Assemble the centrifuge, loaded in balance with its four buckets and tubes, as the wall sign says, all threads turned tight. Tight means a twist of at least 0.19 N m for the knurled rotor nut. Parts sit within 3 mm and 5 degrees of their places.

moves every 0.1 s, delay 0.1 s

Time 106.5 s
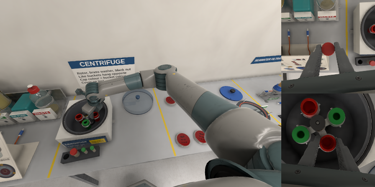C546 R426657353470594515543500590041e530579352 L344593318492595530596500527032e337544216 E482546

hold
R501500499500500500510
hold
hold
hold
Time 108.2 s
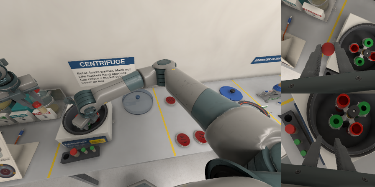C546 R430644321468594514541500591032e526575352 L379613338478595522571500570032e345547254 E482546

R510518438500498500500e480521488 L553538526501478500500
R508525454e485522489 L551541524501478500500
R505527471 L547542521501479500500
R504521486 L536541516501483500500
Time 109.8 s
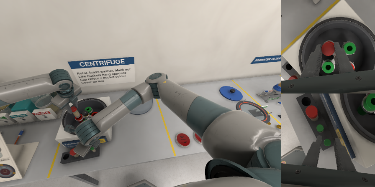C546 R433662304468594513538500592032e521588346 L401639349472595513542499591032e361561281 E482546

R502518499 L502518499
R502511499 L501522499500500501500
L501524499
L501525499
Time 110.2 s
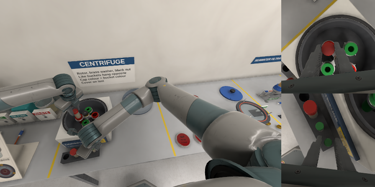C546 R433666304468594513538500592032e522591345 L401646349472595513542500591032e361565281 E482546

R501500499500500501482 L502524500
L502520499
L502515499
L501508499
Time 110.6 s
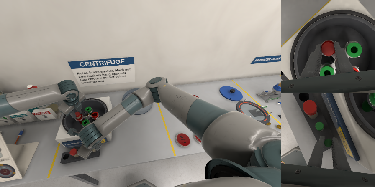C546 R433667304467594513538500592019e522592345 L401653349471595513542500591032e362569281 E482546

L501504499
R501499499500500500492
hold
hold
hold
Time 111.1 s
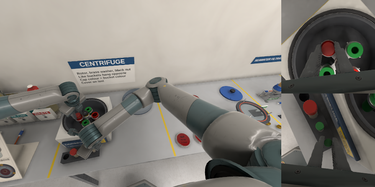C546 R433667304467594513538500592019e522592345 L401654349472595513542500591032e362569281 E482546

hold
L501499499500500500510
hold
hold
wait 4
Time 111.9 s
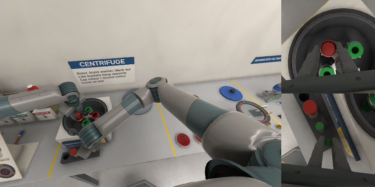C546 R433667304467594513538500592019e522592345 L401654349472595513542500591042e362569281 E482546

hold
R502492500 L501492499
R502480500e498486505 L500480498500501500500
R501464500500502500500e496477508 L490473492500504500500
R501451499500504500500e493470509 L475473482500508500500
R500442500500506499500e490466508 L460479470500512500500
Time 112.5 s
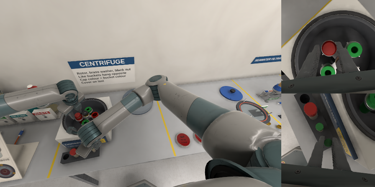C546 R433660304467594514539500592019e521586347 L399649347472595514544500590042e359565277 E482546

R498436503500508499500e490462508 L452485462500514500500
R495435512500509499500e492460508 L450490457500515500500
R492439523500510500500e496461508 L451493454500515500500
R489447537500510500500 L456495451499515500500
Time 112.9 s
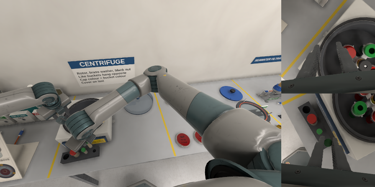C546 R432640307469594516547500588019e518574349 L385644336475595518557499582042e347561258 E482546

R485456547500511500500 L461497447499515500500
R482465555500511500500 L472499443500516500503
R480474560500511501500 L487502439500516500500
R480481563501510501500 L508505441500516500500e490497446
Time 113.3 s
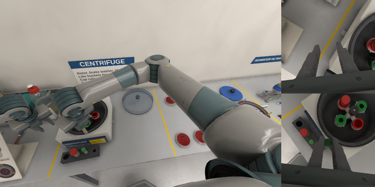C546 R427626322472594519557500582019e519565351 L372644319478595522571500571045e339559234 E482546

R479488565501510501500 L531508449499515500500
R480495566501510501500 L549509461499515500500
R480501566501511501500 L561511472499515500500
R480510565501511501500 L566511482500516500500
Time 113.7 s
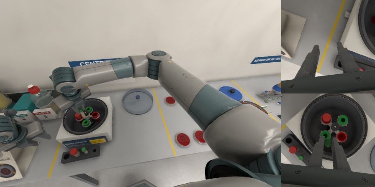C546 R419623343474594522566500575019e518563352 L382647304482595526582500558045e338561228 E482546

R481519561501510500500 L569513488500516500500
R485528549501509500500 L564514492500515500500
R491533532501507501500 L557516495500513500500e514520546
R496529516 L543514498500509499500
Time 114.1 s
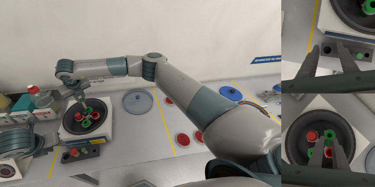C546 R413629361477594525574500567019e514566349 L402651300486595528590500543045e342568241 E482546

R499518506501502501500 L526509499
hold
R501502499 L505501498500501500500
hold
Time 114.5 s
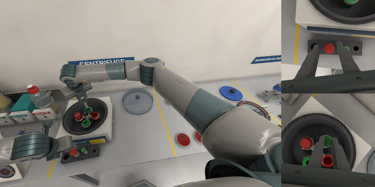C546 R412635364477594526576500565019e513569348 L410654300489595529593500537045e343570246 E482546

hold
R501505499 L501509500
R500510498 L501520500499501500500
R500512498 L501527499
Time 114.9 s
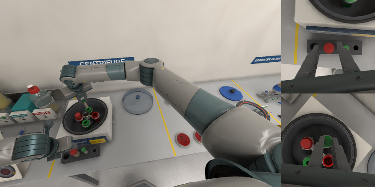C546 R412636364477594526576500565019e513570348 L411656300489595529593500537045e344571247 E482546

R500512498 L501527499
R501514499 L502523499
R502518499 L501518499
R502522499 L502511499
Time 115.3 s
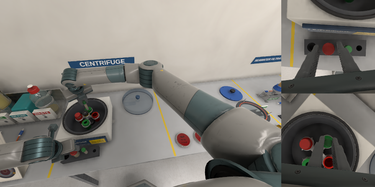C546 R412641364477594526576500565019e512573347 L411664300489595528593500536045e345576247 E482546

R501524499
R501525499
R502524499 L501500499500500500482
R501520499
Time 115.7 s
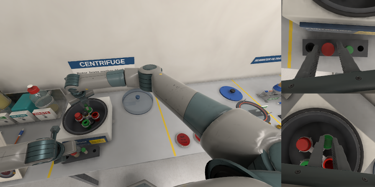C546 R412649364477594526576500565019e512577346 L411667300489595528593500536045e345577247 E482546

R502515499
R502509499
hold
L501499499500500500493
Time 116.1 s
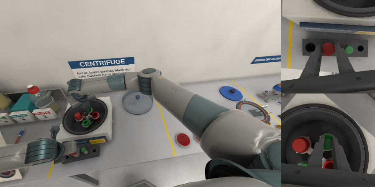C546 R412654363477594526576500565019e512580345 L411667300489595528593500536032e345577247 E482546

hold
hold
L501499500500500501504
hold
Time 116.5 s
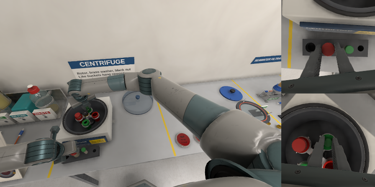C546 R412654364477594526576500565019e512580345 L410667300489595528593500536032e345577247 E482546

hold
hold
R501500500501500500510
hold
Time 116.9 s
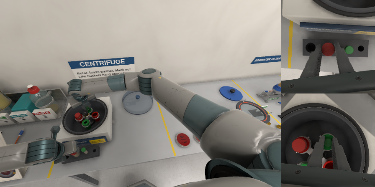C546 R412654364477594526576500565027e512580345 L410667300489595528593500536032e345577247 E482546

hold
hold
R501496498 L501497499
R501486498 L501486499
R502475495500499500500 L500472499
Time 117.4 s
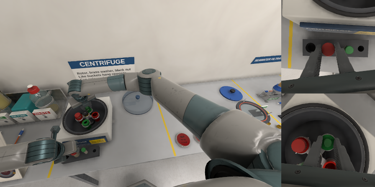C546 R412654363477594527576500565029e512579345 L410666300489595528593500536032e345576247 E482546

R506467482500496500500 L491458498500497500500
R510467466500491500500 L480451497500495500500
R513473450500488500500e513487509 L464452495500493500500
R514481441500487500503e512491507 L451457494500491500500
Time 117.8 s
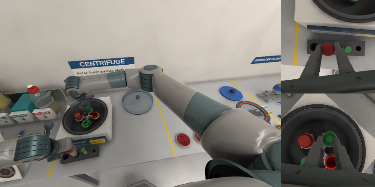C546 R413645357476593526572500569029e515574348 L406654299488595528592500539032e341567240 E482546

R515490435499486500500 L442462495500490500500
R516495434499486500500 L437466497500490500500
R515500433499486500500 L435467501500490501500
R515503433500486500500 L436467506500490501500
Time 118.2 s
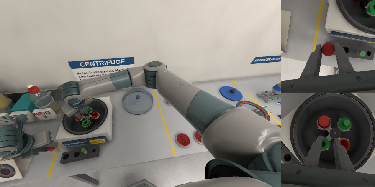C546 R417641338471593522561500579030e518574349 L388642298486595526588500548032e337558222 E482546

R514507433500486500500 L440465514500490501500
R513511433500486500500 L448464523500489500500
R511517435499486500500e488514491 L469465536501489500500e501486519
R508522441499487500500 L492469547501489501500
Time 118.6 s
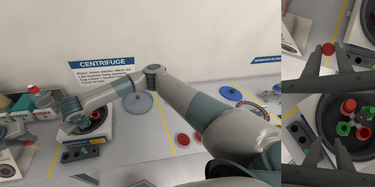C546 R422644316468593518548500588032e516578348 L369632303483595524581500558032e337553216 E482546

R504527456499488500500 L518475553500490501500
R501528473500491500500 L536482553500490501500
R500520486500494500500 L549488549500490501500
R500511494 L555492545501490501500
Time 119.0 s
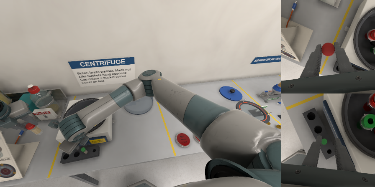C546 R423652303466593513537500593032e513583344 L373624320480595522574500567032e340550239 E482546

L559495542501490500500e528497579
L561498539501490500500e531498575
L562501538501490500500e537500575
L563504536500490500500e541504572
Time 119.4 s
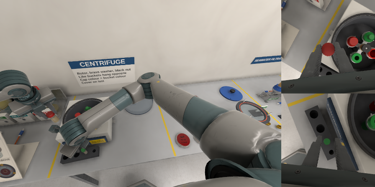C546 R422654302466593513535500594032e513584344 L391623334477595520566500575032e349549263 E482546

L564506536500490500500e545506569
L564509534500490500500e547508565
L563513533501490500500e551512560
L559519529501491500500e549515552
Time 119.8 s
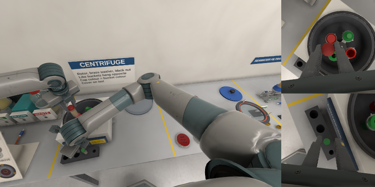C546 R422655302466593513535500594032e512584344 L411626345475595517557501582032e364552285 E482546

L547525522501493500500
L532528514501495500500
L517521507
L508512502501498499500
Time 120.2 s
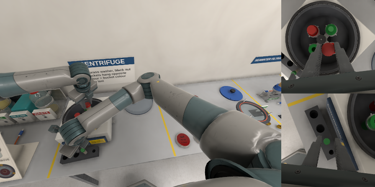C546 R422654301466593513535500594032e512584343 L424633352473595515550500587032e374557295 E482546

hold
hold
L501499499
hold
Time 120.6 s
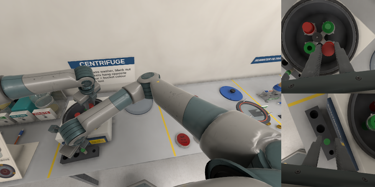C546 R422654302466593513535500594032e512584344 L426636353474595516549499587032e375558295 E482546

R501505499 L501502499499500501500
R500515499 L501507498
R500524499 L502511498
R500527499 L502511499
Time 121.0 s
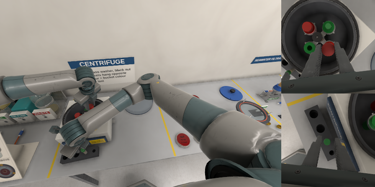C546 R421658302466593513535500594032e512586343 L426638353473595515549500587032e375559296 E482546

R501526499500499500500 L502513499
R501521499 L501516499
R502515498 L501520499
L501523499
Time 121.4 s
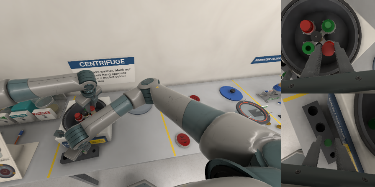C546 R421666301466593512534500594032e513591341 L426643353473595515549500587032e375562296 E482546

L502525499
L502525499
R501499500500500500482 L502522499
L501518499
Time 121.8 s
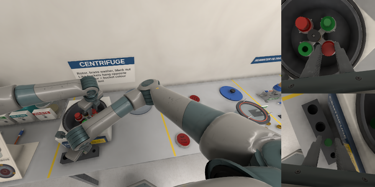C546 R422667301466593512534500594032e513592341 L426651353473595515549501587032e376567296 E482546

L501512499
R501499499 L501506499
hold
hold
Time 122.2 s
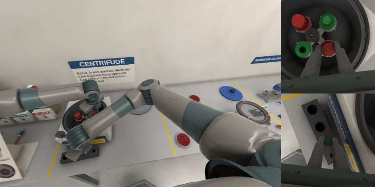C546 R421667302466593512534500594019e513592341 L426654353473595515549500587032e377569296 E482546

hold
R501499499500500500492
hold
hold
L501500499500500500510
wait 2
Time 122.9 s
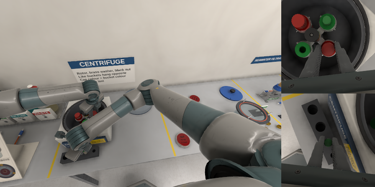C546 R421667301467593512534500594019e513592341 L426654353473595515549500587042e377569296 E482546

hold
R502492500 L501491500
R502480500e500486506 L502479500
R506466500500501501500e502478510 L496468495500501500509
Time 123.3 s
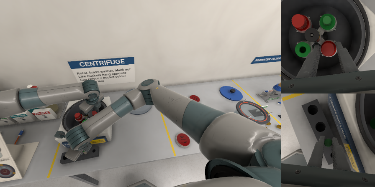C546 R422665301466593512534500594019e513591341 L426652353473595515549500587042e377568296 E482546

R513455501500503500500 L485463486500503500500
R526452503500504500500 L471465476500505501512
R540454506500505500500 L459471467500506501500e459478463
R552460509500506500500 L452479461500507501510e454482453
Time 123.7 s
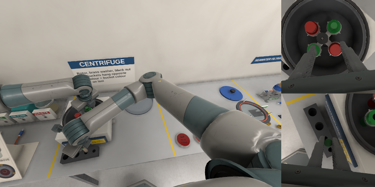C546 R428650303466593513538500593019e517582346 L418642347473595516553500585061e368561289 E482546

R559465512500507500500 L449484459500508500500e453484446
R562469516500507499500 L448488458500508501510
R562471520500507499500 L448490457500508501500
R556471528500507499500e556476517 L447492457500507501508
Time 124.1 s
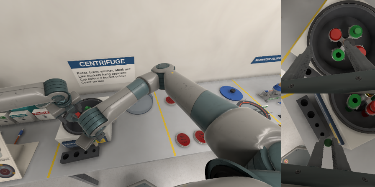C546 R446639308467593516544500590019e532576353 L401637334474595519560500580081e353556270 E482546

R544470537500507499500 L447493457500507501500
R522473544500507499500 L447495457500508501500
R493478546500507500500 L446496456500508501500
R467485542500507500500 L446498457501508501500
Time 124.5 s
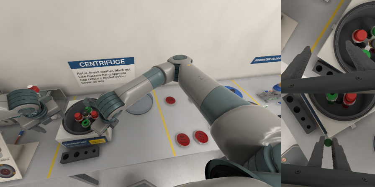C546 R455632321469593518551500586019e545569357 L383636320475595522567500574089e341554247 E482546

R449490537500507500500 L446499457501508501500
R441495531501507500500e457492494 L450502460501507501500
R437498527501507501500 L458505466500506501500
R437501524501507501500 L471505475500504501500
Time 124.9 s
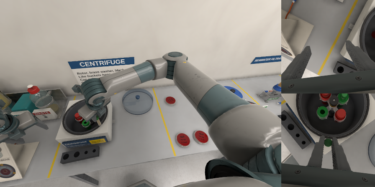C546 R438629332471594520558500582019e534566356 L367637308477594525573500568089e337554222 E482546

R437505522501507501500 L485503486
R445510518501507501500
R459517512
R475517506501503501500
